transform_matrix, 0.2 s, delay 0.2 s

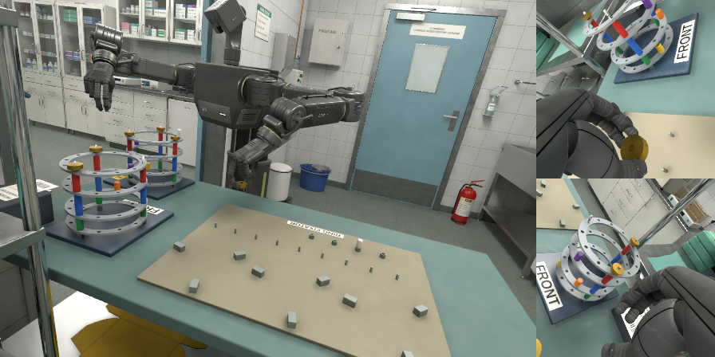R 558 54 259, 0 0 -100, 62 78 0, 30, tips 13 18 105, 20 61 105, 5 61 105, -8 34 55, -18 33 50. L 412 466 138, -1 1 -100, -94 35 1, 19, tips 13 -24 105, 21 -56 105, 5 -55 104, -9 -36 47, -18 -35 43. Base. Camera 925 946 400, -74 -58 -33, -65 75 13
right matrix: -0.782 0.624 0.000 0.558 0.624 0.781 -0.004 0.054 -0.002 -0.004 -1.000 0.259; gripper: 0.030; thumb: 0.013 0.018 0.105; index: 0.020 0.061 0.105; middle: 0.005 0.061 0.105; ring: -0.008 0.034 0.055; little: -0.018 0.033 0.050
left matrix: -0.354 -0.935 -0.010 0.412 -0.935 0.354 0.005 0.466 -0.001 0.011 -1.000 0.138; gripper: 0.019; thumb: 0.013 -0.024 0.105; index: 0.021 -0.056 0.105; middle: 0.005 -0.055 0.104; ring: -0.009 -0.036 0.047; little: -0.018 -0.035 0.043
base: 0.000 0.000 0.000

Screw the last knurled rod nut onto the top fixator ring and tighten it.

right index: 0.020 0.060 0.105; ring: -0.008 0.034 0.054; little: -0.017 0.033 0.050
left matrix: -0.190 -0.982 0.000 0.495 -0.982 0.190 0.004 0.391 -0.004 0.000 -1.000 0.177; gripper: 0.004; thumb: 0.014 -0.034 0.102; index: 0.019 -0.048 0.103; middle: 0.005 -0.051 0.103
